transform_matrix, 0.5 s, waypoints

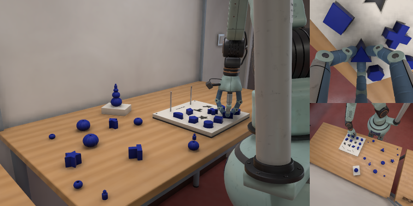R 242 -269 42, 0 0 -100, 51 -86 0, 18, tips 0 -17 146, 14 8 146, -16 9 146. Base. Camera -219 616 365, 67 -69 -29, -72 -70 0
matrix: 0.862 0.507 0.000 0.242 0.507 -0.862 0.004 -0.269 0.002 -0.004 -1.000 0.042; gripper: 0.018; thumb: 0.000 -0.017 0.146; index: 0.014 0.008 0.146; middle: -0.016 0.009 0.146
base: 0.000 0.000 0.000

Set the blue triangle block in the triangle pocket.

matrix: 0.862 0.507 0.000 0.243 0.507 -0.862 0.004 -0.269 0.002 -0.003 -1.000 0.036; gripper: 0.017; thumb: 0.000 -0.018 0.146; index: 0.015 0.009 0.146; middle: -0.017 0.010 0.146
